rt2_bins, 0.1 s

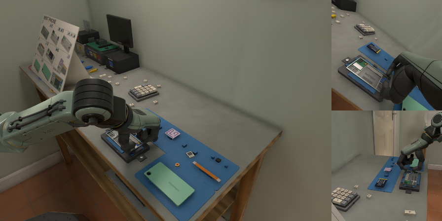R 371 -321 25, 2 9 -100, 99 -12 1, 10, tips 22 35 129, 24 75 131, 8 53 80, -14 50 71. Camera 40 -660 461, 67 48 -56, 58 -82 -2

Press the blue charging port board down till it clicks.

0 132 127 128 127 129 128 213 128 128 128 128 129 128 128 128 130 128 128 130
